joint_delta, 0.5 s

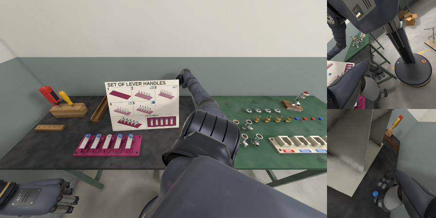R joints 1 59 32 56 82 -86 -74, 383 -678 921, 0 0 -100, 87 50 0, 32, tips 15 24 124, 24 70 125, 7 70 125, -9 40 65, -21 39 59. L joints 82 35 -87 107 118 -79 -75, 373 62 1019, 0 1 -100, 81 59 1, 31, tips 15 -24 124, 24 -69 125, 6 -70 125, -10 -40 66, -21 -39 59. Torso joints 756. Base. Head -60 45. Camera 90 -71 1470, 35 -62 -71, -87 -49 0

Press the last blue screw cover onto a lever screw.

R516485480467493519470501t499499500i500500500r500499499l501500499 L500500500500500500500501t500500500i500500500m500500500r500500500l500500500 B500500500
